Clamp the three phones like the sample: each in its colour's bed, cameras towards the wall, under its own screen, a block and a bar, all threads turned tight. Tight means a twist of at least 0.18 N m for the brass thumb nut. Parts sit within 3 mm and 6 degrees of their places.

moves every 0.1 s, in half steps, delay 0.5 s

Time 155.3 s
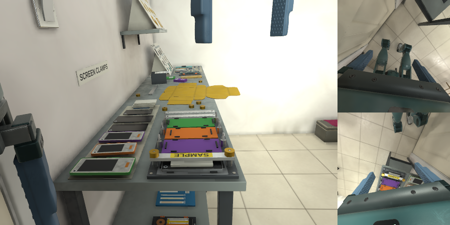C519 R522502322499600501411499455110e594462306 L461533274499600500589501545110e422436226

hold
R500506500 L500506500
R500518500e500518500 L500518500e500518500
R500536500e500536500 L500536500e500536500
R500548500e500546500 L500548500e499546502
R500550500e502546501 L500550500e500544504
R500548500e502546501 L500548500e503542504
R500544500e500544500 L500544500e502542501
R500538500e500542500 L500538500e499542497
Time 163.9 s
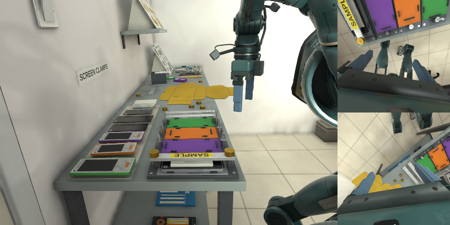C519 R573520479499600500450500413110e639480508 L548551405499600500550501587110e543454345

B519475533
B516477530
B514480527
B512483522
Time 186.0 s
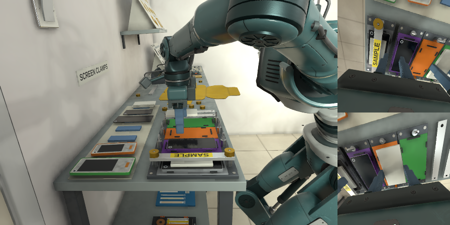C519 R508565426500600500507500600053e542487488 L499562388501600500507499600031e530494321

R503526486 L437488447
R500510496 L453490460
L476494481
R499500502 L492498494
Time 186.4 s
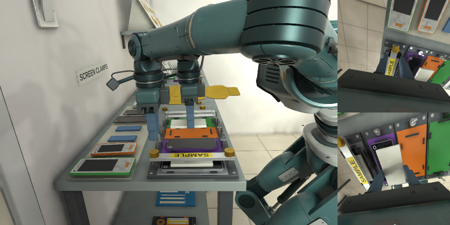C519 R512567405501600500507500600053e541491471 L482559373500600501508499600031e531499317

hold
hold
hold
R500508500
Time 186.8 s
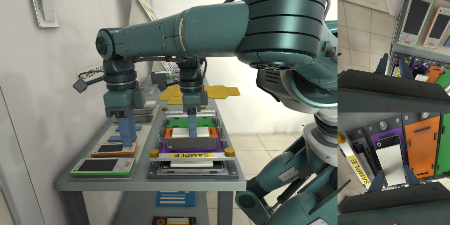C519 R512570403501600500508500600053e540492468 L472557365500600500508499600031e530500318

R500516500501498503500
R502522501
R502524501
R500524500
R500522500
R500516500
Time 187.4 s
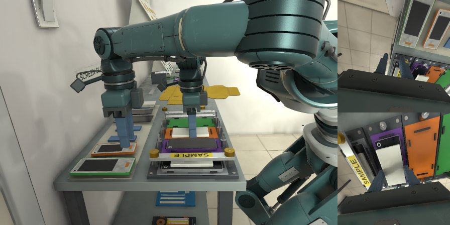C519 R512571403501600500508500600053e540493468 L472557365500600500508500600031e530500318

R500510500500500500510
R500504500500500500509
hold
hold
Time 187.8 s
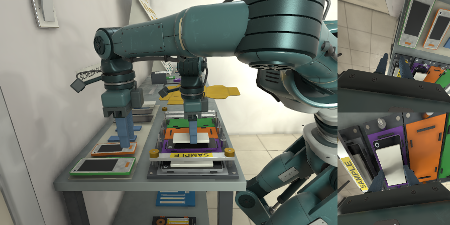C519 R512576403500600500507500600053e539495468 L472557365500600500508500600031e530500318

R500500500
hold
hold
hold
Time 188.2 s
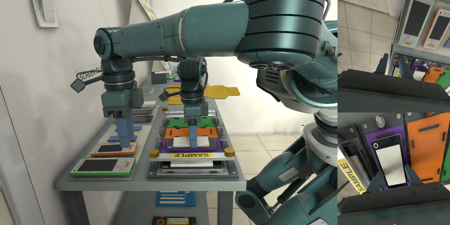C519 R512578403499600500507500600063e539496467 L472557365500600500508500600031e530500318

R500496500
R500476500
R500452500
R500428500
R500416500
R500424500
R499444502
R500470500
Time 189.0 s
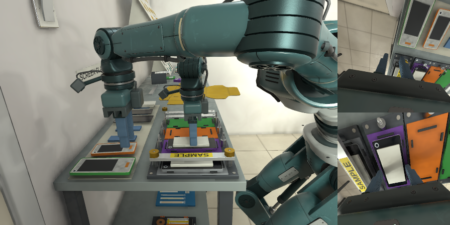C519 R512575403499600500507500600062e539495468 L472557365500600500508500600031e530500318

R500490500
hold
hold
hold
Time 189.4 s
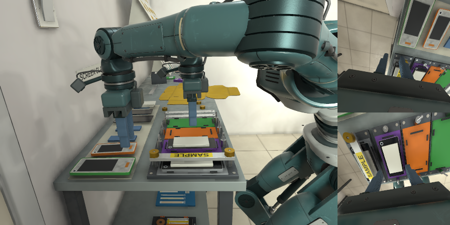C519 R512558403499600500507500600062e543487470 L472557365500600500508500600031e530500318

hold
B501496505
B502488513
B503479522
L501500503 B504473529
B505470533
B506469534
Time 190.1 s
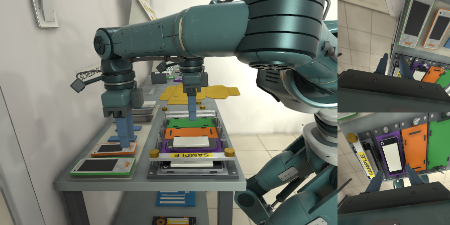C519 R512557403499600500507500600062e543487470 L472557365500600500508500600031e530500318

L500500500 B505471531
B504476526
B502484518
B501493509
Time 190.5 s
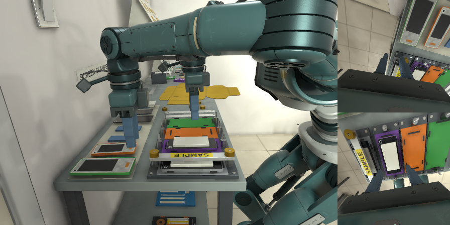C519 R514557405499600500502500600062e541487473 L476557364500600500502500600031e537500321

hold
hold
hold
hold
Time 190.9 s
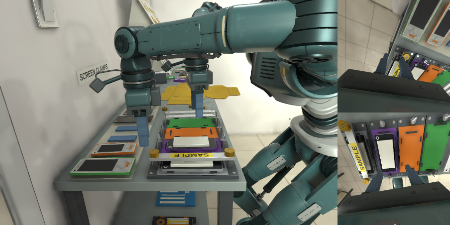C519 R516557409499600500493500600062e537487479 L482557365500600500493500600031e547500327

hold
R484502523500502500507 L485504520500502500540
R466506548 L468510540500502500540
R449508573500504500500 L452514563500504500540
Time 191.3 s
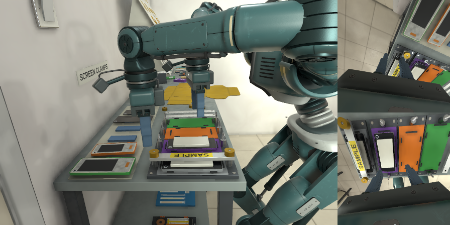C519 R517557409499600500491500600062e536487480 L483557364500600500491500600031e548500328

R441508584500504500500 L442516574500506500532
R438508590500506500500 L439516579500506500500
R436510591500506500500 L438518581500506500500
R436510591501506498500 L438518581500506500500
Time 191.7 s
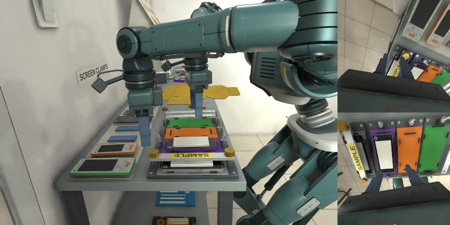C519 R514557414499600500492500600069e535487484 L480558368500600500492500600041e545499331

R436510591 L437520578499506502500
R438510590500504500500 L438522576501506503500e453518593
R436508591499506502500 L443526572501506503500
R436508589500506500500 L462534548
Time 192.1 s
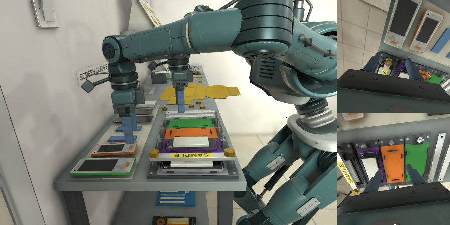C519 R502559430499600500495500600069e533487495 L469561382501600500496500600072e535499342

R436510589500506500500 L481540524500502500500
R439510588502506501500 L493528505
R438510590500506500500
R436508591500504500500
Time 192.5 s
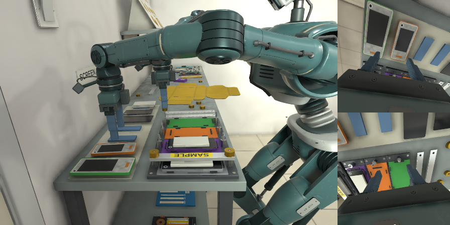C519 R487561452500600500499500600069e531492511 L455566400500600500501500600073e521504366

R436510589500504500500
R438518585502506501500
R445530577502506501500
R463544551
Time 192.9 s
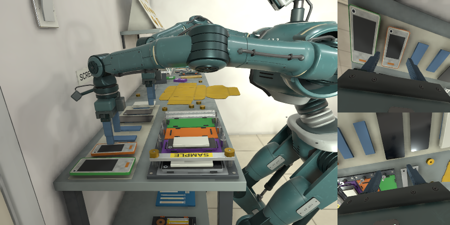C519 R476563468500600500503500600069e531495517 L452571404500600500502500600073e519508370

R485548521
R495534504
hold
hold
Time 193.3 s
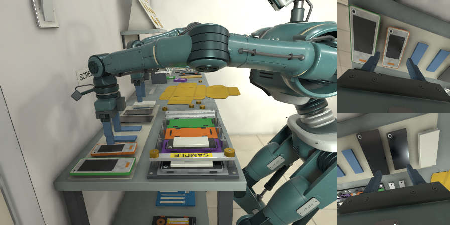C519 R461567489500600500508500600069e529504520 L452571404500600500502500600073e519508370

hold
hold
L502510501
L504520500
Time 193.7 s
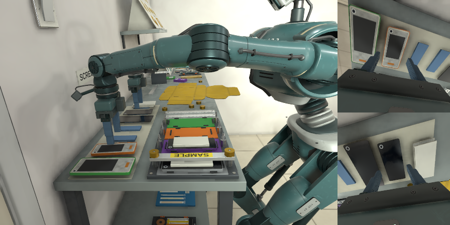C519 R459574492500600500508500600069e528509520 L452571404500600500502500600073e519508370

R500500500 L505528498
L503530499
L502530501
L502528501
L500520500
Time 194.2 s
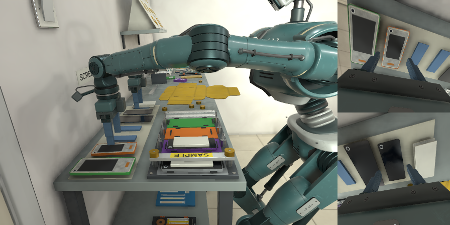C519 R459574492500600500508500600069e528508520 L453573404500600500502500600073e519509370

L498514499
hold
hold
L500500500500500500483
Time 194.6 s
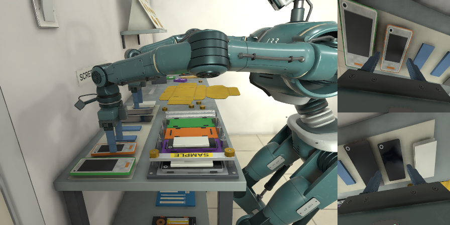C519 R459574492500600500508500600069e528508520 L453579404500600500502500600073e518512369

hold
hold
hold
hold
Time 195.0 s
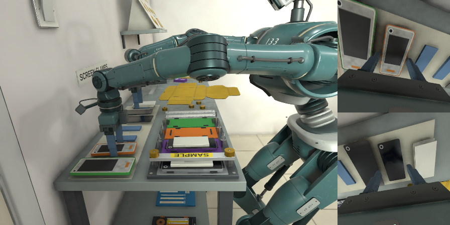C519 R459574492500600500508500600069e528508520 L453581403500600500502500600073e518513369

L502500501500500500492
hold
L500500500
L498496499
L500472500
L504444502
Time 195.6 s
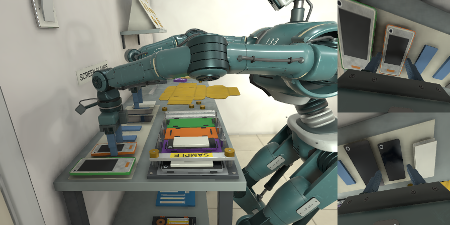C519 R459574492500600500508500600069e528508520 L453581403500600500502500600063e518513369

L518424505
L537422510
L567446519500502500500e527448456
L593476525e532454447
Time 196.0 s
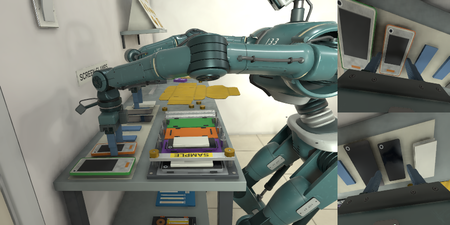C519 R459574492500600500508500600069e528508520 L453580404500600500502500600063e518512369

L605496527501502498500e531468448
L606500530501504498500e529474456
L606500530e526476466
L608500531501504498500e523478473
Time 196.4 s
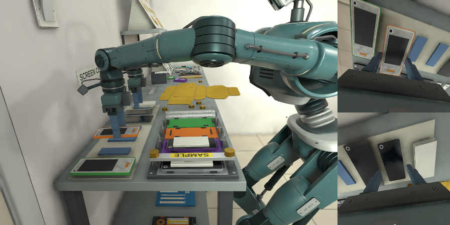C519 R459574492500600500508500600069e528508520 L459566405500600500502500600063e521505366

L607500528e520480479
L607502528501502498500e516482486
L603510528501502498500e511486497
L595520526501504498500
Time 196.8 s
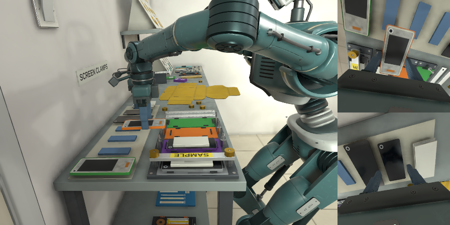C519 R459574492500600500508500600069e528508520 L480565411499600500504500600063e527497355

L563536517
L529544508
L507532504
L502514501
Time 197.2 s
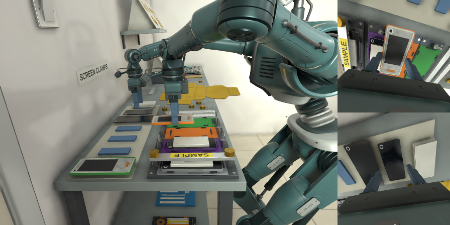C519 R459574492500600500508500600069e528508520 L505565418499600500506500600063e532491350

hold
hold
hold
hold
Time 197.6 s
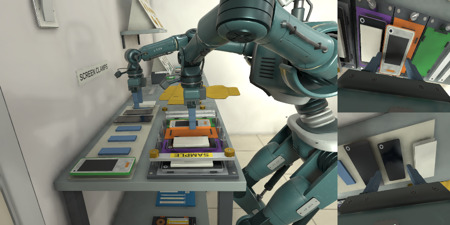C519 R459574492500600500508500600069e528508520 L514573420500600500508500600063e531493351

hold
R502508501 L501504512
R502518501 L502510521497500501500
R501526503498500499500 L503516524
R499526502 L502518521
R500524500 L502520514
R500522500e496504494 L502518510
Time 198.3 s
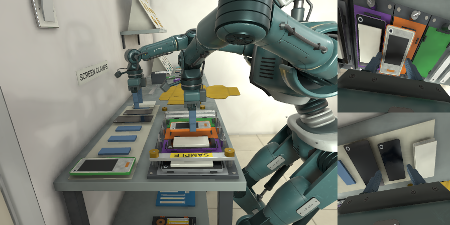C519 R459574492500600500508500600069e528508520 L514573420500600500508500600063e531494351

R500518500 L503518504
R500512500 L500514500
L500510500
R500502500500500500485 L500508500500500500510
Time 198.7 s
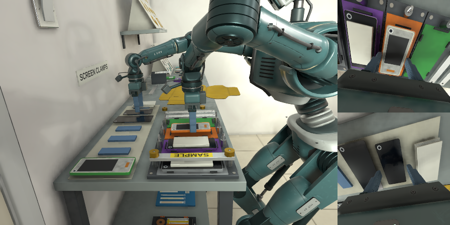C519 R459579492500600500508500600069e527511520 L514577425500600499508501600063e528494356

L500504500500500500508
L500502500
hold
hold
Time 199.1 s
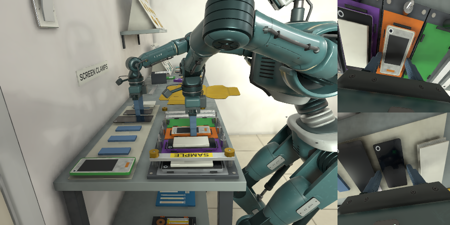C519 R459583492500600500508500600069e527512520 L514580426499600499508501600063e526496358

hold
hold
hold
R500496500 L500494500
R500472500 L500472500e509480496
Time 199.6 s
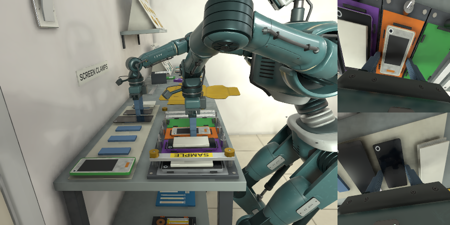C519 R459583492500600500508500600060e527512520 L514581426500600499508501600071e526497358

R503444499 L496444498500498500512e516470490
R513422489 L486428488500480500500e524464483
R527418473 L469430477500458500500
R550444451 L448456462498426499500
R568476434 L429482450499400497500
R577498425 L419498443501388498500e511498483
R580500422 L418500440500386500500
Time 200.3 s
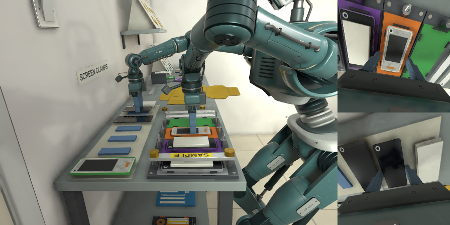C519 R459577492500600500508500600060e528509520 L514575426499600499507501600074e527493357

R580500422 L418500440497386501500
R580500424 L419502443498386499500e495518493
R580500424 L417502442500384500500e491522495
R579500421500500500500 L417500442500384500500e490526497
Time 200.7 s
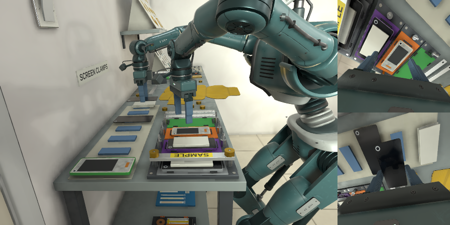C519 R471565481500600500508500600060e532497523 L502565417501600499450501586083e532489352

R578500423 L420500441499386502500e487524504
R579500421 L419502443499386502500
R578500423 L419500443497386501500e480526517
R575504428 L419500443498386499500
